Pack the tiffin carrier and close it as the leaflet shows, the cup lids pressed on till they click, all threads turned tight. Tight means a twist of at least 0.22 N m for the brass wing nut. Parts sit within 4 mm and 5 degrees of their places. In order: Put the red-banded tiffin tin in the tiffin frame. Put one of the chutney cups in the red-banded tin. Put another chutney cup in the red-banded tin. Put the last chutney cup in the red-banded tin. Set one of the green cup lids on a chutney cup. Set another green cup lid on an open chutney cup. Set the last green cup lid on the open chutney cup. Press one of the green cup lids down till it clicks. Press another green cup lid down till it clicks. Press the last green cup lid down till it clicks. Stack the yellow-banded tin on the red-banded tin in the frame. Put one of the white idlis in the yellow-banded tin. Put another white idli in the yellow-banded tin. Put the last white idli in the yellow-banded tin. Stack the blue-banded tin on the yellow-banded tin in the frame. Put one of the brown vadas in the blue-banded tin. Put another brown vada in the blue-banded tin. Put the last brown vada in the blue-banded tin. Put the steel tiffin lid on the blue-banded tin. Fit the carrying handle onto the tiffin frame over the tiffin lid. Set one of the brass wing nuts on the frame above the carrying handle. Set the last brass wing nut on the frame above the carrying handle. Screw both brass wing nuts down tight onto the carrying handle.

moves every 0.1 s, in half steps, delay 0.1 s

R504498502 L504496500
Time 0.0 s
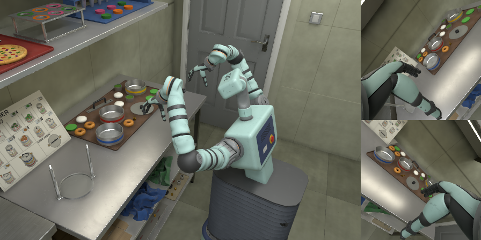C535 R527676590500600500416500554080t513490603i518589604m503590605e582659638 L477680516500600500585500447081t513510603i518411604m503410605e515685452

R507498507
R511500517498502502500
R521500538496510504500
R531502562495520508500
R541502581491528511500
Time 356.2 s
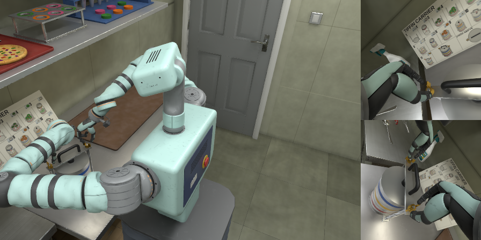C535 R406702496502600501405502470011t513523604i512556605m505537562e477626549 L378702464500599513600499502011t512478605i513444606m506463562e390650384

L502498494500492500500
L502496496
hold
hold
R502516500 L502514500
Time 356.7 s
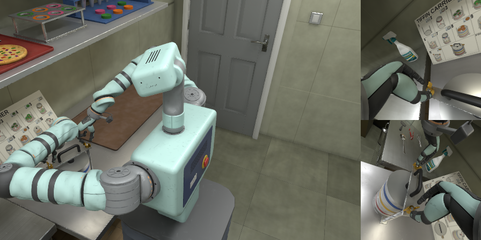C535 R405701496500600500409500458011t513523604i512556605m505537562e478625549 L377702463498599514598500518011t512478605i513444606m506464562e390649388

R502530500500506498500 L502530500498508500500
R504522498502544498500 L502520500494546500500
R504506498502588500500 L502504500490586501500e497518440
R500496496502608502500 L502498496486606503500
R500496498502612502500 L502496498485612507500
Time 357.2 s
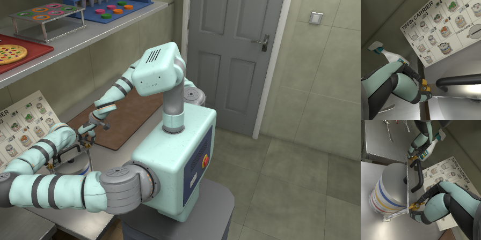C535 R406706497501600500400501491011t513523604i513556605m505537562e474630548 L377706464502600509599500483012t512478605i513444606m506463562e390653382

R500496500502614500500 L504496502485614511500i500501499
R502496502502614500500 L504498502487614513500
R504496504502614500500 L504498502493612515500t499499499
R504496502502614500500 L506496500497614514500
R504496500502614500500 L504496498499614514500i501501500
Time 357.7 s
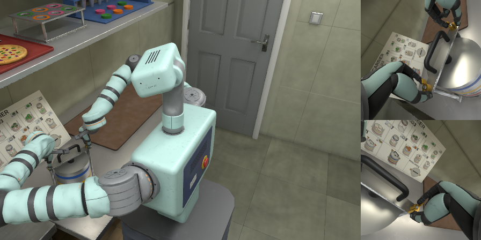C535 R405706497500600499446501584011t512522604i513556605m505537562e457630532 L377706463493600497532499405012t513478605i512443605m506463562e391654369

R504498500502612500500e462530447 L502496500503612512500e502512504
R504498502502612500500t501500501 L502496500503614508500i501502500e501536542
R502496502500612500500t502500501 L502496500500616504500t498500500
R502498502500612500500i501500500 L504498500498618498500
R504498502500610500500 L504498502496616496500
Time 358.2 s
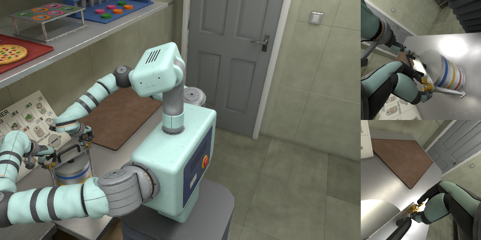C535 R405706496500600500550500586012t512522605i512556605m505537562e447637519 L377706463488599511431500428011t513477604i513443605m506464562e391660376

R504498502500610500500e496548498 L502496502492614499500i500502500
R504498502500600500500 L502496502488604501500e529482640
R504492504500524500500t502501499i499499499e498502498 L504492502494526502500
R504488502500436500500t503501499 L506486500504438504500
R504482494500396502500i499500500 L505484492508396503500t499499500i500499500
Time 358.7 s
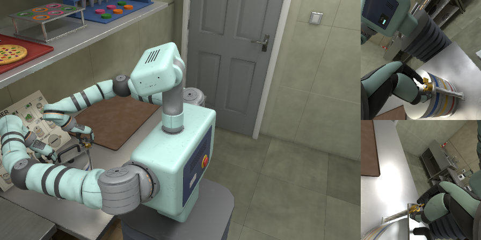C535 R405706497500600500597500525012t512522605i513556605m505537562e446644518 L377706464501599512400501500011t513478604i513445605m506464562e394659401

R503480492500386500500 L505484490506386504500
R504484498502386500500t499500500 L504484496504386502500t501500500
R502486504500388500500e520460524 L504486504500386500500
R503490508498388500500e527468538 L505490508498384496500
R503496508498388500500e534476547 L505494510499386492500
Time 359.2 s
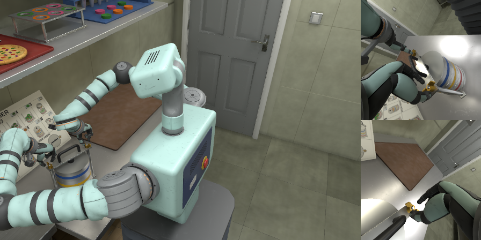C535 R405702496501600500526500597011t514523604i513556605m505537562e449630520 L377702462486599507450499414011t512477604i513444605m506463562e392660372

R502500502500388500500e538486553 L504498504501388488500
R502496498500390502500 L500494500503388486500
R502496498498390500500 L500496500507386485500
R504498500498388500500 L502498500511386485500
R504498502498390500500 L502496500515388489500
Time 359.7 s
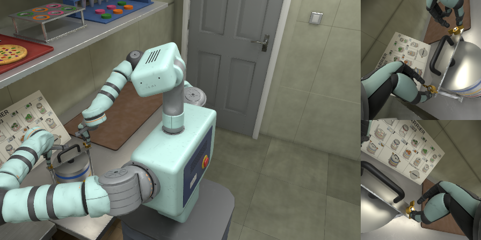C535 R405702496501600501426500567011t513523604i513556605m505537562e461625536 L377702463497600497554499416011t513478604i513444605m506463562e391652370

R502498504498390500500 L502496500515386491500
R502498504496390500500 L502498498516388495500
R502500502496396498500 L502500498512394499500
R498510502498432500500 L502512498508428501500
R494522500 L502526498
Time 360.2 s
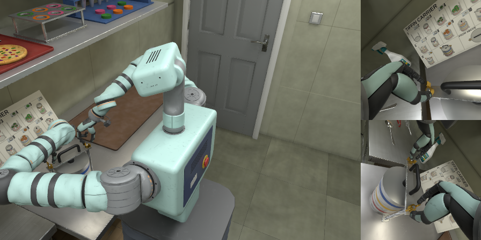C535 R406702496501600501405502467011t513523604i513556605m505537562e477626549 L377702464500599513600500505011t513478604i513444605m506463562e390649385

R498522498498510500500 L502520496498508500500
R502508496498528500500 L502506496496526498500
R502498496500534500500 L502498496494534498500
R502496498500536500500 L502496498494536500500
R502498500500538500500 L502498500496536500500
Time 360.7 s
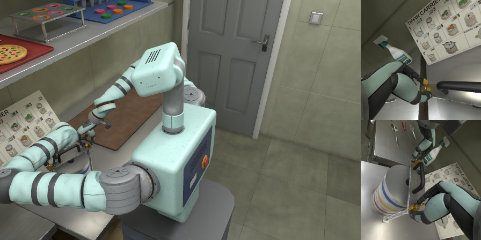C535 R405706496500600500404500473011t513523604i513556605m505537562e476630549 L377706463500599511600500501011t513478604i513444605m506463562e390652385

R502498500500536500500 L502498500496536500500
R502498500502552500500 L502498500494554502500
R502498502502586500500i500499500 L502498502488584505500
R502496500500590500500 L504498502487588507500i500501500
R502496500500564500500 L502496500493564507500
